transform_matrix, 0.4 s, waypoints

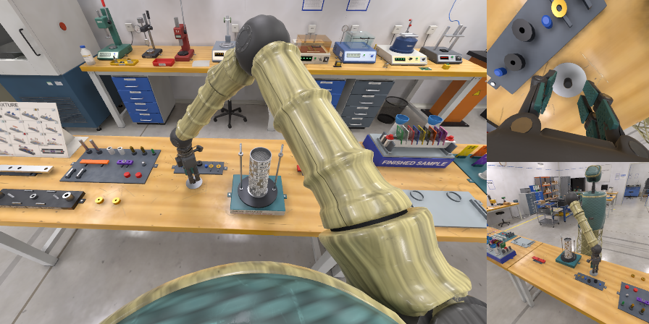R 773 61 65, 0 0 -100, -96 -27 0, 50. Base. Head -15 46. Camera 128 -21 782, 67 -18 -72, -26 -97 0
matrix: 0.271 -0.963 -0.005 0.773 -0.963 -0.271 0.005 0.061 -0.006 0.003 -1.000 0.065; gripper: 0.050
base: 0.000 0.000 0.000
head: -0.264 0.805

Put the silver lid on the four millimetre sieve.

matrix: 0.270 -0.963 -0.005 0.772 -0.963 -0.270 0.005 0.062 -0.006 0.004 -1.000 0.033
